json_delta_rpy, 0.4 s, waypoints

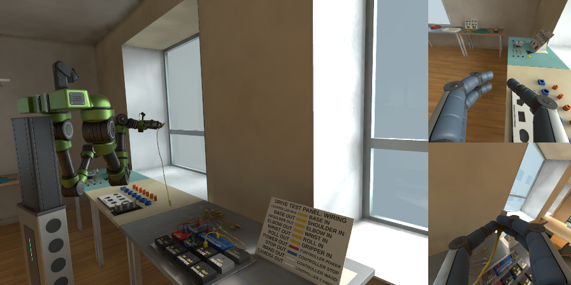R 538 -113 659, 54 -84 -6, -76 -52 40, 3, tips 0 -11 144, 12 4 143, -12 14 146. L 466 639 422, 15 92 -35, 98 -19 -8, 24, tips 0 21 145, 12 -19 146, -12 -20 147. Base. Camera -547 -1362 719, 79 60 -11, 60 -80 -5

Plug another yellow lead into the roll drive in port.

{"right": {"position": {"x": 2.0, "y": -1.4, "z": -3.8}, "rotation": {"roll": 1.7, "pitch": 0.2, "yaw": -2.0}, "grip": 0.00, "thumb": {"thumb_x": 0.0, "thumb_y": 8.0, "thumb_z": -3.4}, "index": {"index_x": 0.0, "index_y": 0.3, "index_z": 0.7}, "middle": {"middle_x": 0.0, "middle_y": -15.5, "middle_z": -6.6}}, "left": {"position": {"x": -0.1, "y": 0.0, "z": 0.0}}, "base": {"forward": -0.1, "left": 0.1, "turn_left": 0.0}}
